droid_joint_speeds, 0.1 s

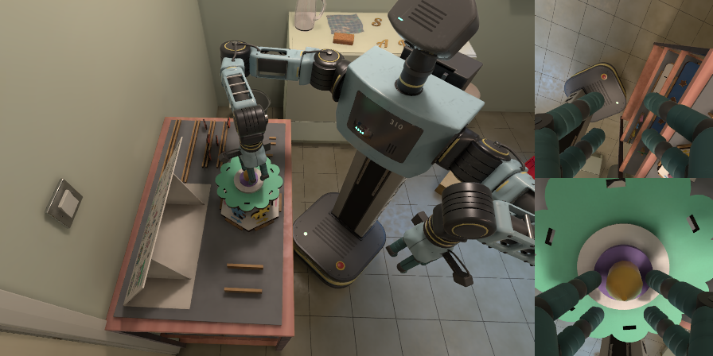R joints 90 58 -80 120 -85 99 -7, 406 -202 189, 0 0 -100, -36 -93 0, 37, tips 18 -27 131, 19 26 131, -19 26 131, -19 -26 131. L joints 115 67 -84 121 -65 109 34, 359 250 307, 0 0 -100, 91 -41 0, 33, tips 19 25 131, 19 -25 131, -19 -25 131, -19 25 131. Torso joints 729. Base. Camera 717 186 936, -37 -39 -84, -72 69 0

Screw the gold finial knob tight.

[-0.06, 0.11, 0.07, 0.00, -0.02, 0.03, -2.25, 0.67, 0.000, 0.000, 0.000, 0.000, 0.000, 0.000, 0.000, 0.000, 0.000, 0.000, 0.000, 0.000, 0.00, 0.00, 0.00, 0.00, 0.00, 0.00, 0.00, 0.70, 0.000, 0.000, 0.000, 0.000, 0.000, 0.000, 0.000, 0.000, 0.000, 0.000, 0.000, 0.000, 0.000, 0.000, 0.000, 0.00]
